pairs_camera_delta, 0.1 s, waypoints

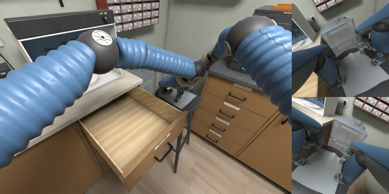R 279 -82 940, -9 83 55, -72 -44 54, 34, tips 26 34 198, 28 117 200, 11 70 118, -19 65 104. L 169 -5 849, 11 69 71, 70 46 -55, 35, tips 26 -34 198, 27 -120 200, 11 -70 119, -18 -65 106. Camera 1325, 0 -77 -64

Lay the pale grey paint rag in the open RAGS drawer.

R: position x=+3 y=+6 z=-6 rotation rx=-0.1 ry=-1.6 rz=-1.3 grip=+1 thumb thumb_x=+0 thumb_y=-1 thumb_z=+0 index index_x=+0 index_y=+1 index_z=+0 middle middle_x=+0 middle_y=+0 middle_z=+2 ring ring_x=+0 ring_y=+0 ring_z=+2 | L: position x=+2 y=+0 z=+1 rotation rx=-0.6 ry=+0.5 rz=-0.1 grip=+1 thumb thumb_x=+0 thumb_y=+1 thumb_z=+0 index index_x=+0 index_y=+3 index_z=+0 middle middle_x=+0 middle_y=+0 middle_z=+1 ring ring_x=+0 ring_y=+0 ring_z=+0
